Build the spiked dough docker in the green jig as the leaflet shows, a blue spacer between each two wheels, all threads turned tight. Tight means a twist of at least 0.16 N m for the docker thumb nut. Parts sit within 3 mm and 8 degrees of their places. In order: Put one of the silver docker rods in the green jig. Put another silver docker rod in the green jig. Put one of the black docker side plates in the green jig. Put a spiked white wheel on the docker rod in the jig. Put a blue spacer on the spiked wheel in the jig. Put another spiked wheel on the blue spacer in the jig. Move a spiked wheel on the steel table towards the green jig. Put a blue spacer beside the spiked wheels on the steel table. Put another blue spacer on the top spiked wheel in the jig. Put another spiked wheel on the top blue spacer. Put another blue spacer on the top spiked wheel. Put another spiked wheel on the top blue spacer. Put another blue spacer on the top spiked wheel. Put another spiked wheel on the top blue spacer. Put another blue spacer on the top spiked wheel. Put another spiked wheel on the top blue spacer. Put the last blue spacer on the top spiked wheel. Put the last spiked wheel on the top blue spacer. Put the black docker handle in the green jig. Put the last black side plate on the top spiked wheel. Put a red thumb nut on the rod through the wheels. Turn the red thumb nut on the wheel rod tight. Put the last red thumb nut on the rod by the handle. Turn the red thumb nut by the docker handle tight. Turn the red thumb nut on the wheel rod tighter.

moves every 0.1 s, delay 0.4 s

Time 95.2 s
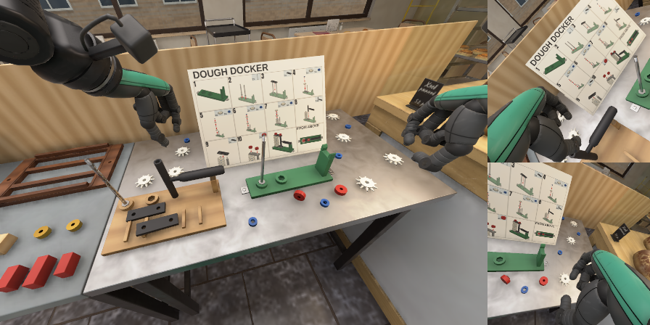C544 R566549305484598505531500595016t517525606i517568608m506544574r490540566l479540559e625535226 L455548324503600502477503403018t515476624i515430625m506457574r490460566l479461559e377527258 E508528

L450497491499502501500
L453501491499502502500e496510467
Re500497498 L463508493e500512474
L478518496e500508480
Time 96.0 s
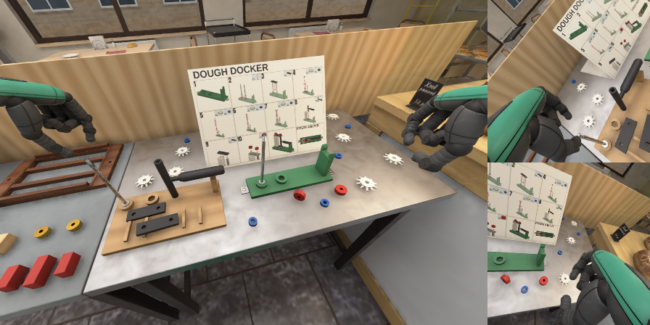C544 R566550305484599505531500595016t517525606i517568608m506544574r490540566l479540559e625534226 L417550317500600500472500404018t515476624i515430625m506457574r490460566l479461559e370536227 E508528

hold
L500507500
L499515500
L499519500
L500519500
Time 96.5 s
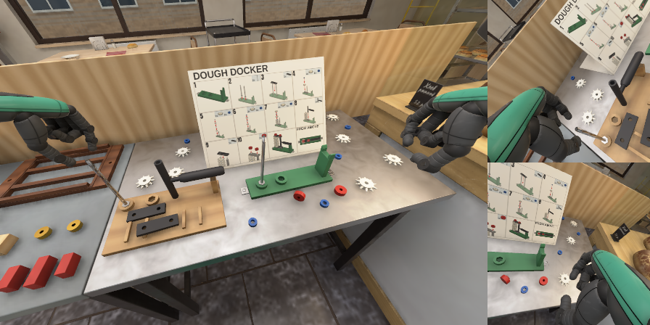C543 R566550305484599505531500595016t517525606i517568608m506544574r490540566l479540559e625534226 L417553317500600500472500404018t515476624i515430625m506457574r490460566l479461559e370536226 E508528

L500516500
L500512499
L500506500
hold
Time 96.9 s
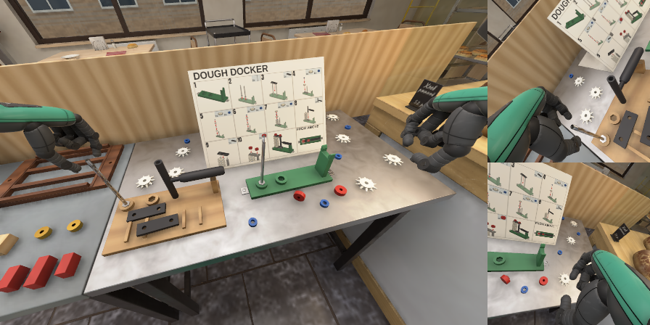C543 R566550305484599505531500595016t517525606i517568608m506544574r490540566l479540559e625534226 L416559317500600500472500404018t515476624i515430625m506457574r490460566l479461559e370537223 E508528

hold
hold
Lt500496500i500505500
hold
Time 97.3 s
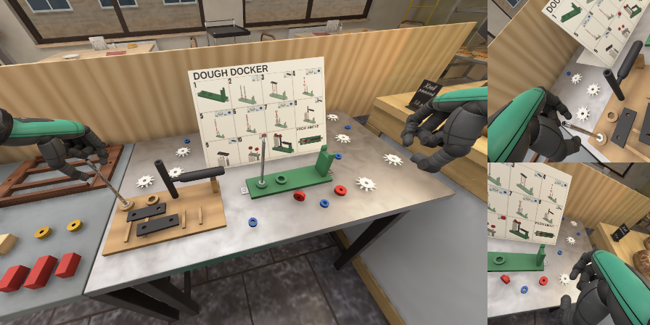C543 R566550305484599505531500595016t517525606i517568608m506544574r490540566l479540559e625534226 L416564317500600500472500404018t515476624i515430625m506457574r490460566l479461559e371537222 E508528

Lt500496500i500505500
Lt500497500i500505500
Lt500497500i500505500
Lt500497500i500505500
Lt500497500i501505500
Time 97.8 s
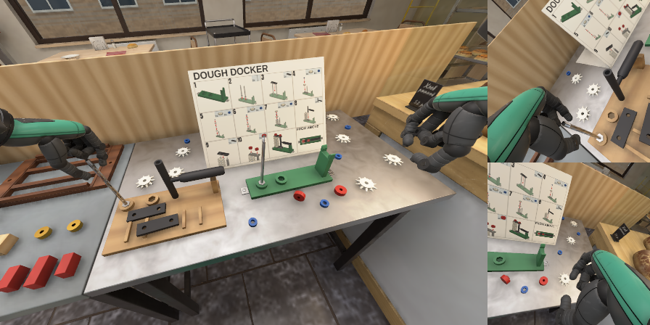C543 R566550305484599505531500595016t517525606i517568608m506544574r490540566l479540559e625534226 L416564317500600500472500404012t515472624i515435625m506457574r490460566l479461559e371537222 E508528

Lt500497500i501505500
Lt500496500i501505500
Lt500496500i500505500
Lt500496500i500505499
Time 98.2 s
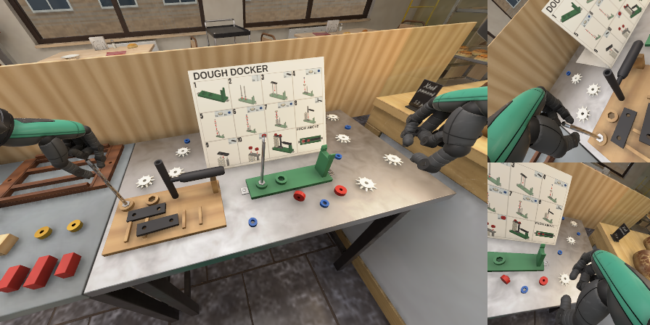C543 R566550305484599505531500595016t517525606i517568608m506544574r490540566l479540559e625534226 L416564317500600500472500404005t515469624i516441626m506457574r490460566l479461559e371537222 E508528

Lt500499500i500503499
Lt501495499i501506498m500500499r500500499l500500499
Lt501491497i502509497m500500497r500500497l501500497
hold
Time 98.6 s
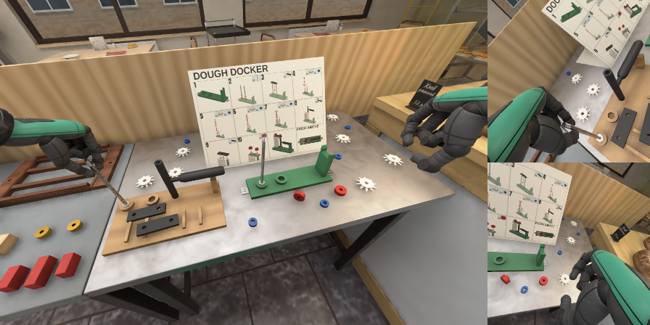C543 R566550305484599505531500595016t517525606i517568608m506544574r490540566l479540559e625534226 L416564317500600500472500404000t515466625i516446626m506457574r490460566l479461559e371537222 E508528

Lt501491497i502509497m500500497r500500497l501499497
Li501509497m500500497r500500497l501500497
Lm500500497l500500498
Lm500500497r500500497l500500498
L500494499
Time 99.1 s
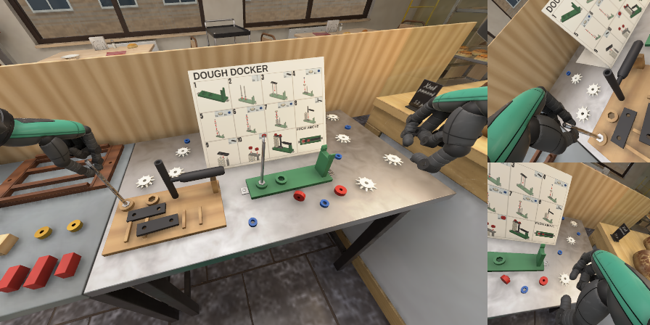C543 R566550305484599505531500595016t517525606i517568608m506544574r490540566l479540559e625534226 L416564317500600500472500404000t515465624i517446626m506456571r490460563l479461556e371537222 E508528

L500484499m500500497r499499497l500499498
L508480504
L522484512m500500497
L536491519r500499499l500499499
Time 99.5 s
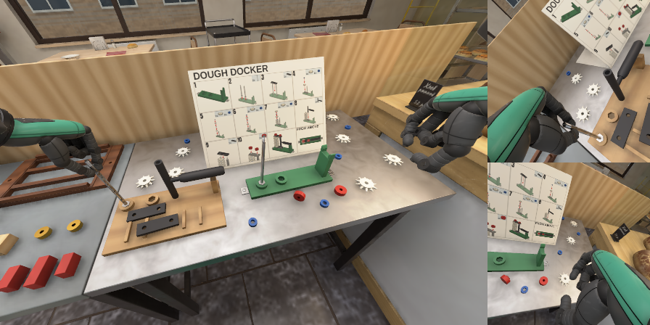C543 R566550305484599505531500595016t517525606i517568608m506544574r490540566l479540559e625534226 L416563317500600500472500404000t515465624i517446626m506456567r491460559l479461554e371537222 E508528

L545496524
L548498526m500499498r500499499l500499499
L549499526
L550499526
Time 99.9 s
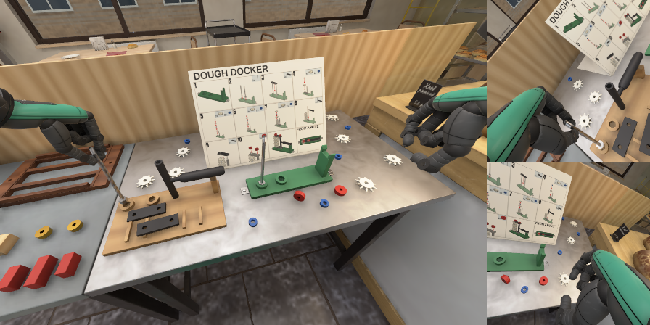C543 R566550305484599505531500595016t517525606i517568608m506544574r490540566l479540559e625534226 L425557322500600500472500404000t515464624i517446626m506456564r490459557l479460552e370534233 E508528

L550499526e522488551
L549499526
L549499526
L549500525500501499500
